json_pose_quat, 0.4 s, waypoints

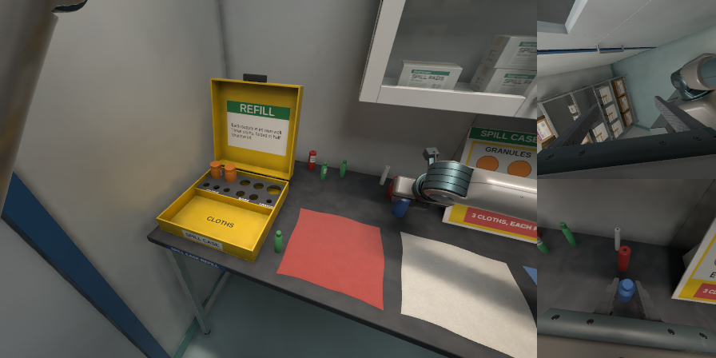R 640 -449 58, 61 -26 -74, -40 -92 0, 35. L 48 290 666, -63 24 -73, 63 -39 -67, 128. Base. Head -2 36. Camera 141 -5 515, 81 -3 -59, -4 -100 0
{"right": {"position": [0.640, -0.449, 0.058], "rotation": [0.072, 0.914, -0.190, 0.351], "gripper": 0.035}, "left": {"position": [0.048, 0.290, 0.666], "rotation": [0.285, -0.802, -0.473, 0.226], "gripper": 0.128}, "base": [0.000, 0.000, 0.000], "head": [-0.036, 0.629]}

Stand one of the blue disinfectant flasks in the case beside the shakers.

{"right": {"position": [0.638, -0.445, 0.066], "rotation": [0.071, 0.914, -0.190, 0.350], "gripper": 0.032}, "left": {"position": [0.049, 0.291, 0.666], "rotation": [0.285, -0.802, -0.473, 0.227]}, "base": [0.000, 0.000, 0.001]}
